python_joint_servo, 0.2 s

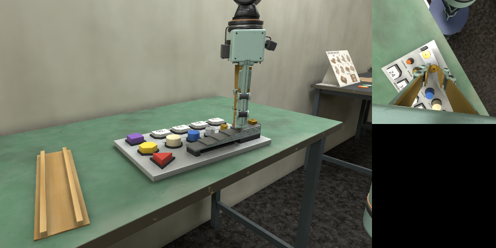R joints 54 25 136 1 19 164, 330 -411 938, 0 1 -100, 63 78 0, 27. Torso joints 107. Base. Camera 891 67 1153, -58 -76 -31, -79 61 0
arm.servo_j([0.943, 0.435, 2.373, 0.010, 0.340, 2.866])
arm.gripper.move(0.027)
torso.move(0.107)
base.move(0.000, 0.000, 0.000)

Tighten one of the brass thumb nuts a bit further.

arm.servo_j([0.943, 0.435, 2.373, 0.011, 0.340, 2.864])
arm.gripper.move(0.042)
